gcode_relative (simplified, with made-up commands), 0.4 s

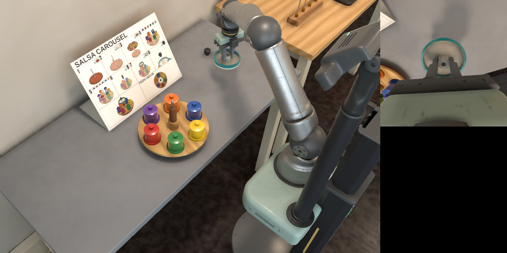R 534 -208 134, 0 0 -100, -31 -95 0, 27. Base. Camera -180 816 1203, 42 -47 -78, -74 -67 0

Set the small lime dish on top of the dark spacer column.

G91 G1 X-10.5 Y84.3 Z37.3 A0.1 B-0.1 C8.8 S14.5
